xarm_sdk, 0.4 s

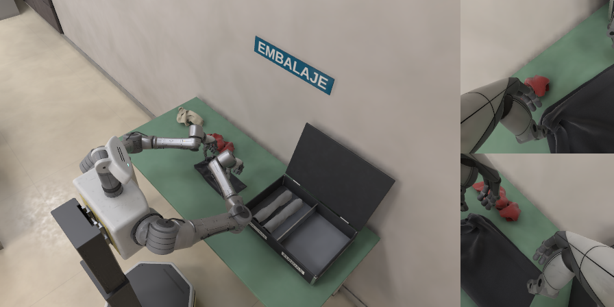R 699 14 105, -14 -2 -99, 98 17 -14, 41, tips 14 22 134, 25 80 135, 6 79 136, -11 80 131. L 723 236 82, -13 0 -99, -99 0 13, 39, tips 14 -23 134, 25 -78 135, 6 -79 136, -12 -79 132. Base. Camera -154 -811 1603, 47 47 -75, 72 -69 2
right.set_servo_cartesian([698.8, 13.7, 105.2, -172.1, 0.1, 99.8])
right.set_gripper_position(339)
right.move_thumb(13.9, 22.1, 133.8)
right.move_index(24.6, 79.8, 135.0)
right.move_middle(6.1, 79.4, 135.7)
right.move_ring(-11.3, 80.2, 131.4)
left.set_servo_cartesian([722.6, 236.2, 82.4, 172.4, 0.2, -90.1])
left.set_gripper_position(319)
left.move_thumb(14.1, -23.4, 134.3)
left.move_index(24.9, -78.4, 135.4)
left.move_middle(6.4, -78.7, 135.5)
left.move_ring(-11.5, -78.8, 131.6)
base.move(0.0, 0.0, 0.0)

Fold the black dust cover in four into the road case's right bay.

right.set_servo_cartesian([698.7, 13.7, 105.1, -172.1, 0.1, 99.8])
right.move_thumb(13.9, 21.7, 133.8)
right.move_index(24.5, 79.3, 134.7)
right.move_ring(-11.3, 80.0, 131.3)
left.set_servo_cartesian([727.1, 223.8, 62.5, 176.8, 0.1, -90.7])
left.move_thumb(14.7, -23.9, 134.1)
left.move_index(24.9, -78.1, 135.4)
left.move_middle(6.3, -78.8, 135.5)
left.move_ring(-11.5, -78.6, 131.6)
